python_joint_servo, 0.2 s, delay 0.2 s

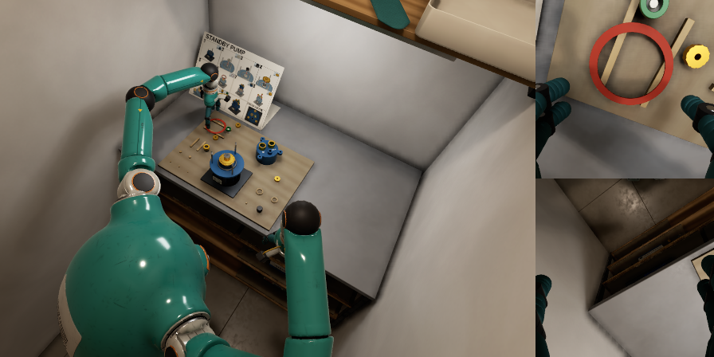R joints -5 140 77 104 -39 104 154, 325 -180 358, 0 0 -100, 0 100 0, 126, tips 0 -75 146, 12 74 147, -12 74 147. L joints 92 99 -78 66 -73 82 -141, 480 619 74, 1 0 -100, -64 -77 -1, 98, tips 0 59 146, 12 -55 147, -12 -56 147. Torso joints 400. Base. Camera 72 -377 1145, 36 45 -82, 87 -49 11
right.servo_j([-0.094, 2.448, 1.335, 1.815, -0.676, 1.812, 2.689])
right.gripper.move(0.126)
right.move_thumb(0.000, -0.075, 0.146)
right.move_index(0.012, 0.074, 0.147)
right.move_middle(-0.012, 0.074, 0.147)
left.servo_j([1.606, 1.723, -1.367, 1.159, -1.277, 1.430, -2.454])
left.gripper.move(0.098)
left.move_thumb(0.000, 0.059, 0.146)
left.move_index(0.012, -0.055, 0.147)
left.move_middle(-0.012, -0.056, 0.147)
torso.move(0.400)
base.move(0.000, 0.000, 0.000)

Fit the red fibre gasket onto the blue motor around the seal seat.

left.servo_j([1.592, 1.723, -1.364, 1.135, -1.266, 1.433, -2.130])
left.gripper.move(0.071)
left.move_thumb(0.000, 0.049, 0.145)
left.move_index(0.012, -0.036, 0.136)
left.move_middle(-0.012, -0.038, 0.139)
